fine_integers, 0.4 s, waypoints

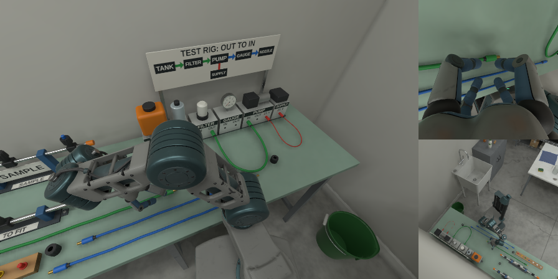R 312 326 72, 17 -42 -89, -44 -84 31, 45, tips 0 -32 158, 32 0 158, 0 32 157, -32 0 158. Base. Head -4 47. Camera 19 160 636, 68 -5 -73, -7 -100 0
31207,32588,7167,26691,-5767,3664,4501,0,-3216,15761,3208,0,15774,0,3185,15730,-3189,0,15776,0,0,0,-664,8217

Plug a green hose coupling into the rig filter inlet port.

30788,32997,6663,26478,-6168,3456,4532,0,-3277,15757,3209,0,15766,0,3199,15725,-3197,0,15770,-2,0,-4,-675,8209
